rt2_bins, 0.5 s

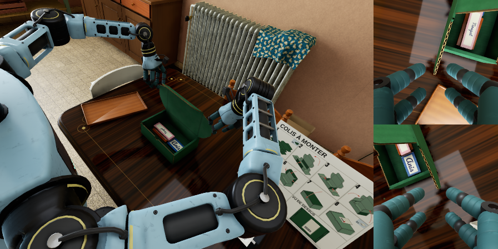R 580 -121 220, 2 34 -94, 94 -34 -10, 26, tips 19 -21 131, 19 21 131, -19 21 131, -19 -22 131. L 576 244 191, 9 -30 -95, -95 -30 0, 25, tips 19 21 131, 19 -21 131, -19 -21 131, -19 20 131. Base. Camera 125 -350 715, 53 44 -72, 73 -67 13

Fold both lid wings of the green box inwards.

0 131 136 99 123 118 137 196 128 128 128 128 128 128 128 128 128 128 128 128 129 126 120 128 128 128 196 128 128 128 128 128 128 128 128 128 128 128 128 128 128 128
